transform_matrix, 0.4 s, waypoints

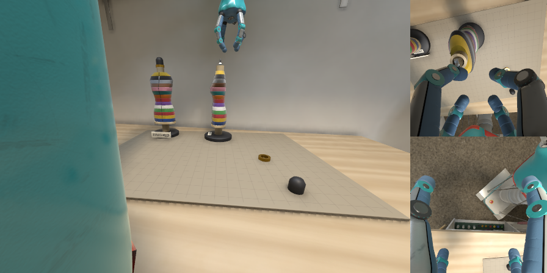R 312 -221 369, -28 -20 -94, -9 98 -19, 126, tips 0 -73 123, 72 0 123, 0 72 123, -72 0 123. L 488 456 327, -1 0 -100, 99 -10 -1, 41, tips 0 27 123, 27 0 123, 0 -27 123, -27 0 123. Base. Head 56 18. Camera 130 77 188, 54 78 -31, 82 -57 0
right matrix: -0.955 -0.092 -0.282 0.312 -0.034 0.978 -0.204 -0.221 0.295 -0.186 -0.937 0.369; gripper: 0.126; thumb: 0.000 -0.073 0.123; index: 0.072 0.000 0.123; middle: 0.000 0.072 0.123; ring: -0.072 0.000 0.123
left matrix: 0.104 0.995 -0.008 0.488 0.995 -0.104 -0.001 0.456 -0.002 -0.008 -1.000 0.327; gripper: 0.041; thumb: 0.000 0.027 0.123; index: 0.027 0.000 0.123; middle: 0.000 -0.027 0.123; ring: -0.027 0.000 0.123
base: 0.000 0.000 0.000
head: 0.969 0.318

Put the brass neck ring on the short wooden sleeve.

right matrix: -0.955 -0.092 -0.282 0.312 -0.034 0.978 -0.204 -0.221 0.295 -0.185 -0.937 0.369
left matrix: 0.078 0.997 -0.010 0.488 0.997 -0.078 -0.001 0.355 -0.002 -0.010 -1.000 0.211; ring: -0.026 0.000 0.123
head: 0.967 0.320
